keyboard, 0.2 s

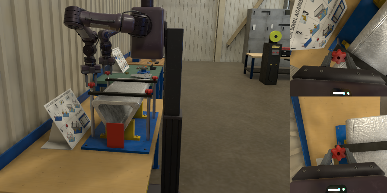R -271 377 2018, 2 98 20, 99 0 -12, 42. L -319 377 1620, 0 100 0, 92 -1 39, 42. Base. Camera 715, 0 27 96, 100 -2 0

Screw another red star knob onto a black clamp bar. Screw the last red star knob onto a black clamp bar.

R> f4 s1 x10 L> f5 x10
